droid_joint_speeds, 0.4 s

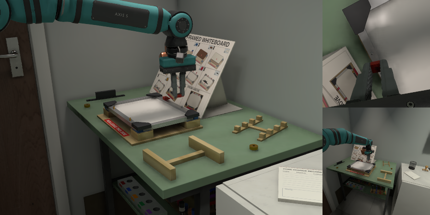R joints 9 13 90 0 76 -82, 775 -119 899, 0 0 -100, -96 29 0, 14. Base. Camera 58 -1116 1258, 52 80 -32, 83 -56 -5

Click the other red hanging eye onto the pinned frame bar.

[0.02, 0.02, 0.05, 0.00, -0.06, -0.29, 1.00, 0.000, 0.000, 0.000]
